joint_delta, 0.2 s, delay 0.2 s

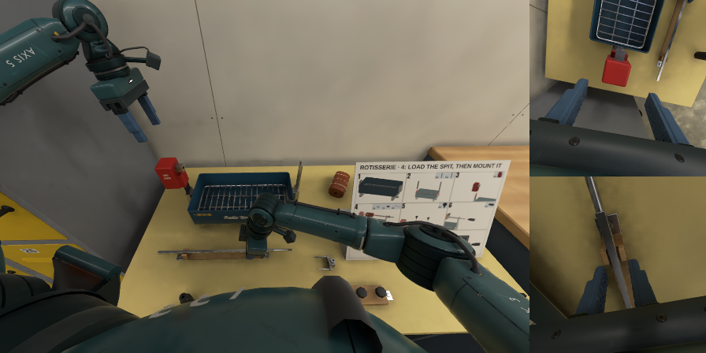R joints 61 -4 -95 79 67 -70 -25, 343 148 30, -7 21 -97, -94 -33 0, 28. L joints 103 77 -83 94 -79 104 -51, 423 432 348, 4 -13 -99, -94 -33 0, 72. Torso joints 479. Base. Head 18 44. Camera 107 25 591, 68 22 -69, 31 -95 0

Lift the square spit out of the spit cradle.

R500501499502498501501472 B500500500 E500500
